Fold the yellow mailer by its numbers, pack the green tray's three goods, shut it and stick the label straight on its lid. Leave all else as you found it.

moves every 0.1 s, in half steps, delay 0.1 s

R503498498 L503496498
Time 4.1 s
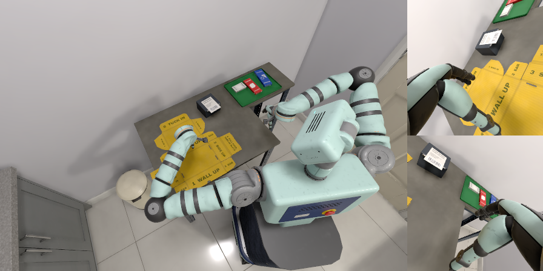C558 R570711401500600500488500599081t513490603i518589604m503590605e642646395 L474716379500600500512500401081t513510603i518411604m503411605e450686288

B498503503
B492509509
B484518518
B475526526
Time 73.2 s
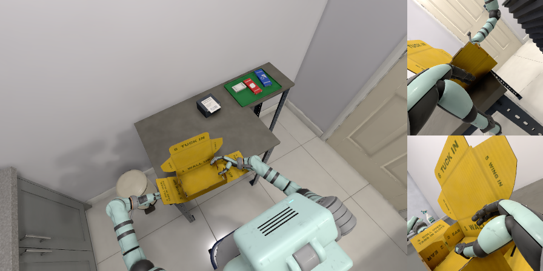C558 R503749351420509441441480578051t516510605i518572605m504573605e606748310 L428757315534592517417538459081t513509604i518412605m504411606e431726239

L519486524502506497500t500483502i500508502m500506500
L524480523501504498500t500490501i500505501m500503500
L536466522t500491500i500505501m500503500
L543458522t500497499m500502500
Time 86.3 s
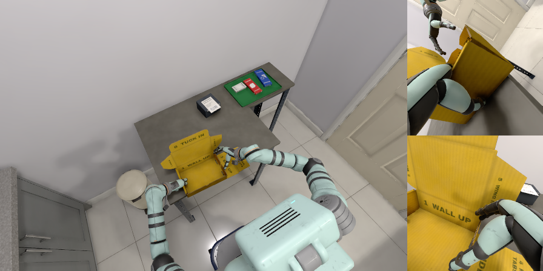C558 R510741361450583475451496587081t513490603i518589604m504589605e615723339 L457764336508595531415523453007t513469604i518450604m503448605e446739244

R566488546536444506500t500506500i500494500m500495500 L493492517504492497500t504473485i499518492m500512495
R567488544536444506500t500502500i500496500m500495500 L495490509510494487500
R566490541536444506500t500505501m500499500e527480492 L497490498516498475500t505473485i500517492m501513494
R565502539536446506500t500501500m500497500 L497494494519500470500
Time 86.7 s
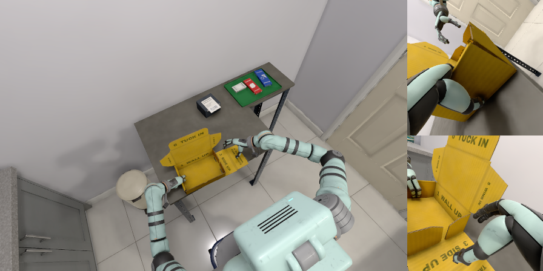C558 R525740372456587477421474555068t513499604i518580605m504581605e630709340 L455763339510593534419528449004t512467603i517451604m502449605e447739245

R565516536533446507500 L497496494518500469500
R566540534528450507500 L497498496518500469500i503518492
R565560532527456506500 L497498498517498470500
R561570530528458504500 L497498498511498481500
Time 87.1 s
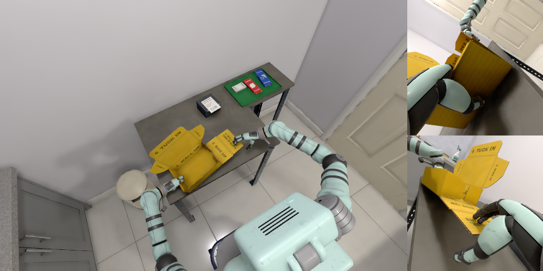C558 R538742380459590482409462518065t513501605i518579605m504579605e631714337 L455762339529585545427549453003t512467603i514451604m503451605e450742244

R552570522526458503500 L500496496505500491500
R512554502521456500500
R468534480514456499500 L499498497
R439514466506462497500
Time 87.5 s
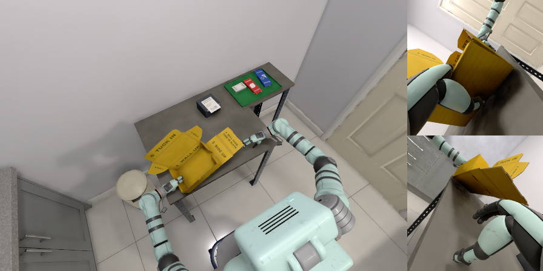C558 R550757386460591487411458481065t513500604i518579605m504578605e623719338 L455761339538578550433560456004t512467603i516452604m503451605e452742243

R432500462503472495500 L499498497498500503500
R456496476502484497500 L503498499488500521500e494496503
R485496489 L507498499480502539500
L509498500475502548500
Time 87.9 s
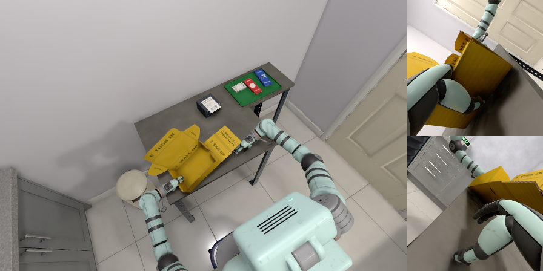C558 R538760380466592481419461457065t513500604i518579605m504578605e612720342 L455762339532582547430554454003t513467603i516452604m503451605e451742244

L506498501474500552500
L506498501474498552500
L506498501475500550500e484474532
L506498501475500550500t502472485m500508497
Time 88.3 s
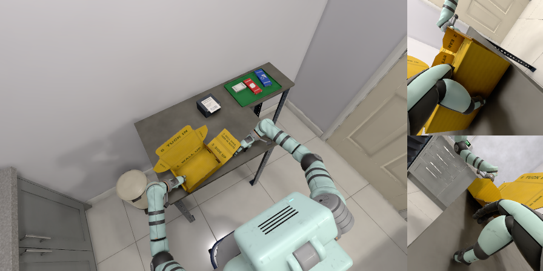C558 R538760380466592481419461457065t513500604i518579605m504578605e612720342 L456763339503595531417519448003t514467603i515452604m503452604e445737246

L506498501474500547500
L504498500483500530500
hold
Rm500501500
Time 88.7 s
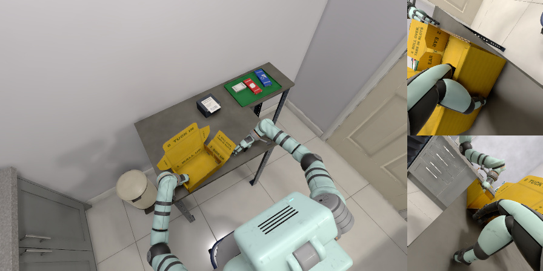C558 R538760380466592481419461457065t513500604i518579605m504577606e612720342 L456763339469594513417480448003t514468604i515452604m503453604e443732253

L499498497t500471484m501506497
Rm500502499
hold
R502494497
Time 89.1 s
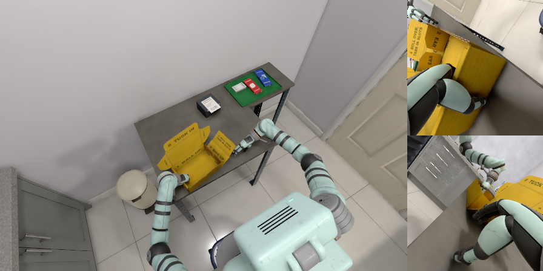C558 R538760380466592481419461457065t513501604i518579605m504578606e612720342 L456763339468594513417479448003t514468604i515452604m503453604e443732254

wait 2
Rm500501500
Lt499471484
hold
R496496503503498502500
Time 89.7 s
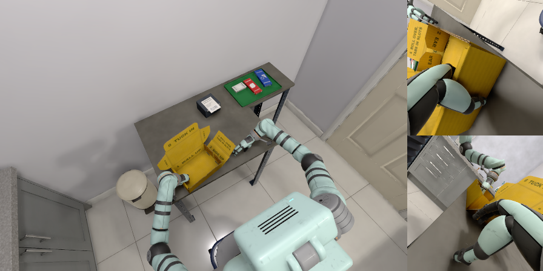C558 R538760380466592481419461457066t513501604i518579605m503579605e612720342 L456763339468594513417479448003t514468604i515452604m503453604e443732254

R489496512510496506500
R485496519516494509500m500500501
R481496522516492509500
R481496522516492509500 Lt498471484
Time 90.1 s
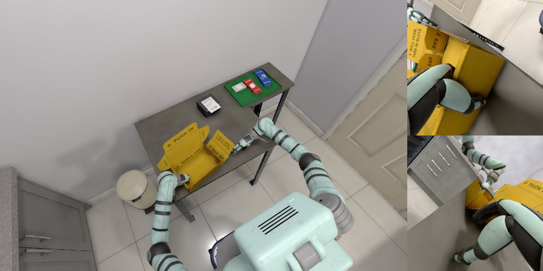C558 R536760383463592486422461452066t513501604i518579605m504579605e609720343 L456763339468594513417479448003t514468604i515452604m503453604e443732254

R481496522516492509500
R482492515514494508500t500498500i500502500m500503500
R480488503
R480484496501500503500t500496500i500504500m499505499
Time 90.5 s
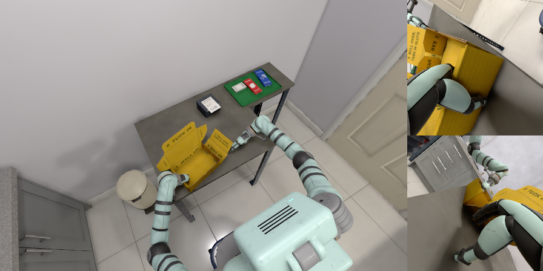C558 R531759388457590494427461443066t513500604i518579605m504579606e603719344 L456763339468594512417479448003t514468604i515452604m503453604e443732254

R481484494m499505499
R476480489t500499500i500501500m499503499
R470470483498500499500i500499500m500502499 Lt497471484i501518491m501505498
R466462479497500498500t500502500i500499500
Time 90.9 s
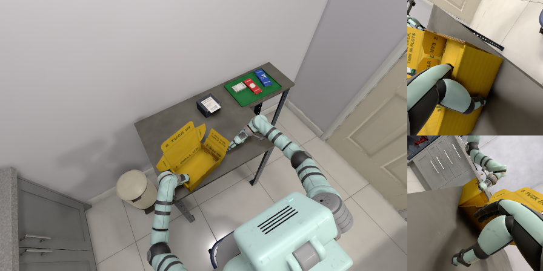C558 R527756387456590494428461443074t513497604i518583605m503583605e601719345 L456763339468594512417479448003t514468604i515452604m503454604e443732254

R463458477495500497500t500506501i500497500m501498500
R472466480t500511501i500494501m500495501 Lt495471484i498515493
R487482490t500515501i500491501m500494501 L499498497499500502500i497514494
Rt501513500i500492501m500495500
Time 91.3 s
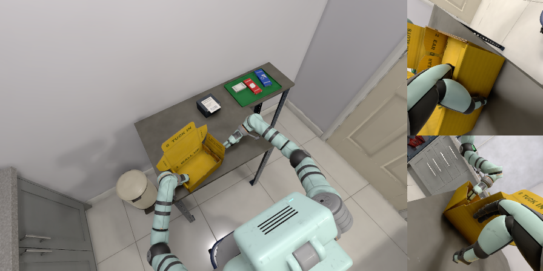C558 R519749383458590491427460444065t513502605i518579606m504580605e599718346 L456763339468594513417479448003t515469604i520452604m504454604e443732253

Rt500493499i500503499m500501500
Rm500504500 Li498516493
Rm500505500
R500496496m500504499 L501496498i500517492
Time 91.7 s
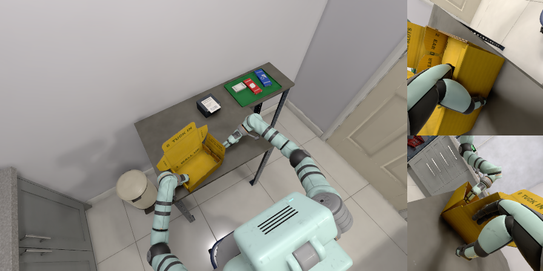C558 R519749383457590491427460444060t513505605i518577606m504577606e599717346 L456763339468594513417479448003t514468604i517451604m504453604e443732253

Rm500503499 Li503520491m500506497
Rm500503499
hold
R497492496t500501500i500499500m500501500 Li501518491
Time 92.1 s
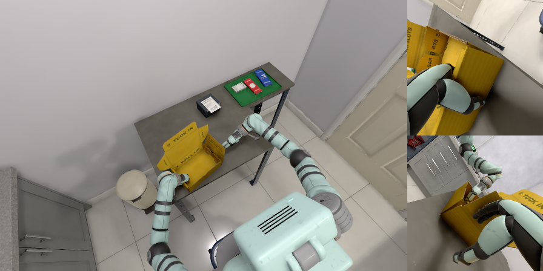C558 R519748383457590491427460444067t513500604i518579605m504580605e599718346 L456763339468594513417479448003t512468604i516451604m503453604e443732253

R484482487498496499500t500505500i500497500m500498500
R472472480498494499500t500510501i500494501m500496501
R470468476498494499500t501515500i500491500m500494500 Li500517492
R468470475497494501500t500509500i500493500
